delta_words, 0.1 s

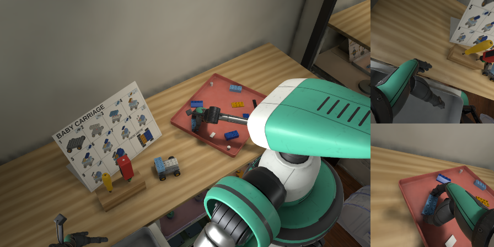R 45 1202 993, -28 96 0, -5 -1 100, 57, tips 16 12 125, 23 84 125, 6 84 125, -10 41 61, -21 40 56. L -312 1074 388, 66 64 39, 75 -57 -34, 96, tips 15 12 123, 21 -106 124, 4 -106 125, -13 -107 122, -28 -104 102. Base. Camera 1225, 0 77 64, 100 0 0

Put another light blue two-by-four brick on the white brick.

R up 2 near 1 close 15t504545487i499476496m500476494r500500497l500500498 L right 0t500500500i500500500m500500500 B500500500
